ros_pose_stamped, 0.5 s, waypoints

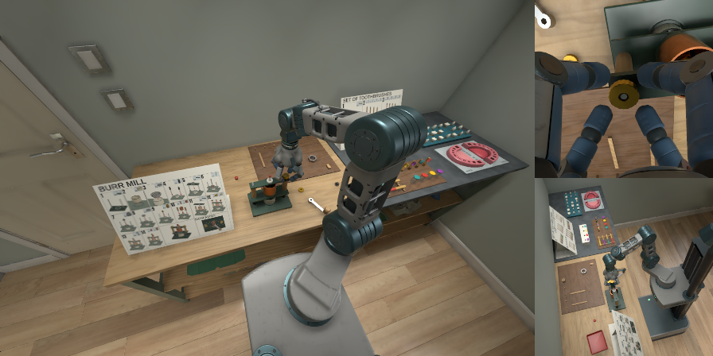R 471 -62 997, 0 0 -100, 79 62 0, 41, tips 0 -30 157, 30 0 157, 0 30 157, -29 0 157. Base. Head -15 50. Camera 15 143 1561, 62 -17 -77, -26 -97 0
pose: {position: {x: 0.4712, y: -0.0619, z: 0.9966}, orientation: {x: -0.437, y: -0.899, z: 0.001, w: 0.000}}
gripper: {position: 0.0409}
thumb: {thumb_x: 0.0000, thumb_y: -0.0301, thumb_z: 0.1572}
index: {index_x: 0.0299, index_y: 0.0000, index_z: 0.1568}
middle: {middle_x: 0.0000, middle_y: 0.0298, middle_z: 0.1567}
ring: {ring_x: -0.0295, ring_y: 0.0000, ring_z: 0.1569}
base: {forward: 0.0000, left: 0.0000, turn_left: 0.000}
head: {pan: -0.264, tilt: 0.871}

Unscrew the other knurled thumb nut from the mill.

pose: {position: {x: 0.4709, y: -0.0620, z: 0.9961}, orientation: {x: -0.870, y: -0.493, z: 0.001, w: 0.000}}
gripper: {position: 0.0415}
thumb: {thumb_x: 0.0000, thumb_y: -0.0303, thumb_z: 0.1570}
index: {index_x: 0.0305, index_y: 0.0000, index_z: 0.1571}
middle: {middle_x: 0.0000, middle_y: 0.0305, middle_z: 0.1568}
ring: {ring_x: -0.0302, ring_y: 0.0000, ring_z: 0.1577}
base: {forward: 0.0001, left: 0.0000, turn_left: 0.000}
